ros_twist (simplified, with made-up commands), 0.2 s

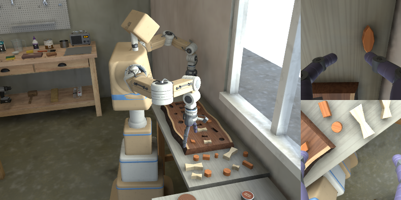R 301 -402 167, 0 0 -100, -50 -87 0, 126, tips 0 -74 146, 0 74 147. L 414 419 92, 0 0 -100, 97 24 0, 42, tips 0 29 146, 0 -29 147. Base. Camera 125 -1605 996, -2 89 -45, 100 0 -4

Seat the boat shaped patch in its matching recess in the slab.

right_twist: {linear: {x: -0.004, y: 0.008, z: 0.005}, angular: {x: 0.00, y: 0.00, z: 0.00}}
right_gripper: {position: 0.126}
right_thumb: {thumb_x: 0.000, thumb_y: 0.000, thumb_z: 0.000}
right_index: {index_x: 0.000, index_y: 0.000, index_z: 0.000}
left_twist: {linear: {x: 0.038, y: 0.019, z: -0.015}, angular: {x: 0.00, y: 0.00, z: 0.00}}
left_gripper: {position: 0.042}
left_thumb: {thumb_x: 0.000, thumb_y: 0.000, thumb_z: 0.000}
left_index: {index_x: 0.000, index_y: 0.000, index_z: 0.000}
cmd_vel: {linear: {x: 0.000, y: 0.000}, angular: {z: 0.00}}
